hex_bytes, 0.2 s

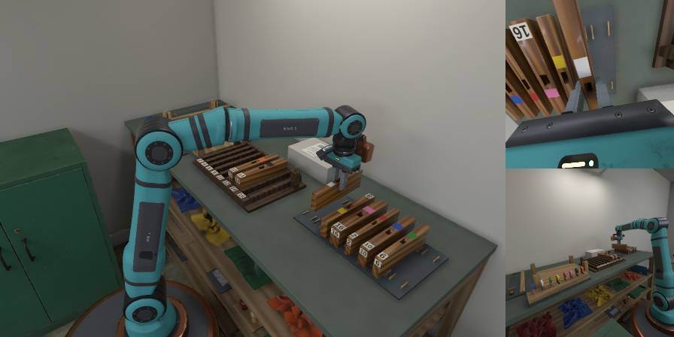R 281 614 921, 0 100 0, -61 0 79, 21. Base. Camera 1610, 0 51 86, 100 1 0

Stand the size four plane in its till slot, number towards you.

81E9D36C08007FF55DFF1800800800
